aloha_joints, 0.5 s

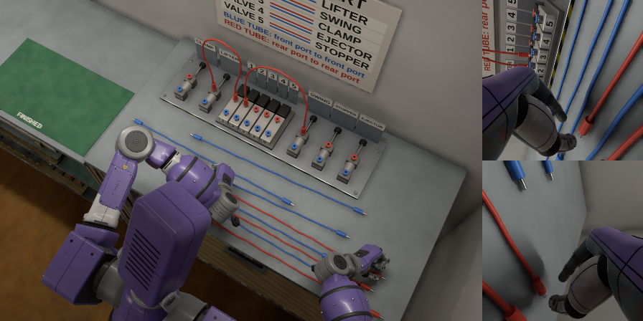R joints 115 80 -99 122 26 -78 40, 491 -446 42, 1 -67 -74, 100 0 1, 11, tips 15 29 124, 15 65 125, 6 43 74, -10 40 66. L joints 133 18 -117 115 55 -105 84, 492 122 43, 0 67 -74, -100 0 0, 10, tips 15 -29 125, 15 -65 125, 7 -43 74, -10 -40 66. Torso joints 361. Base. Camera 16 -322 1482, 36 25 -90, 52 -86 -3
[2.325, 0.312, -2.047, 2.015, 0.962, -1.836, 1.459, 0.10, 0.015, -0.029, 0.125, 0.015, -0.065, 0.125, 0.007, -0.043, 0.074, -0.010, -0.040, 0.066, 2.010, 1.399, -1.724, 2.123, 0.451, -1.362, 0.705, 0.11, 0.015, 0.029, 0.124, 0.015, 0.065, 0.125, 0.006, 0.043, 0.074, -0.010, 0.040, 0.066, 0.361, 0.000, 0.000, 0.000]

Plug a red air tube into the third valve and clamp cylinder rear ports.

[2.237, 0.242, -2.126, 1.984, 0.853, -1.882, 1.552, 0.10, 0.015, -0.029, 0.125, 0.015, -0.065, 0.125, 0.007, -0.044, 0.074, -0.010, -0.040, 0.065, 1.900, 1.358, -1.774, 2.114, 0.251, -1.363, 0.859, 0.11, 0.014, 0.028, 0.124, 0.015, 0.065, 0.125, 0.006, 0.043, 0.074, -0.010, 0.040, 0.066, 0.361, 0.000, 0.000, 0.000]
